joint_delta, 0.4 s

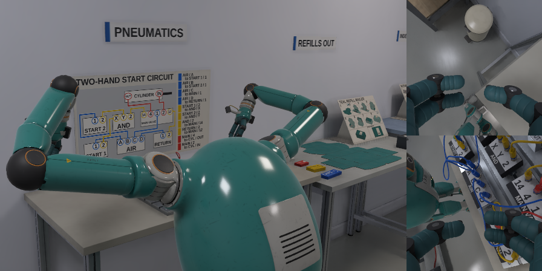R joints 100 110 -64 97 145 -99 50, 384 -359 1052, -19 58 -79, 82 -36 -46, 22, tips 0 -20 130, 12 19 130, -12 19 131. L joints 152 117 -86 125 -74 115 -5, 343 422 1101, 19 20 -96, 73 -69 0, 22, tips 0 20 129, 12 -19 131, -12 -19 131. Torso joints 393. Base. Camera -844 848 1489, 74 -63 -24, -64 -77 2

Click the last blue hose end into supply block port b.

R538588542515373473706499t500500500i500501500m500500500 L500500500500500500500499t500500501i500500500m500500500 B500500500
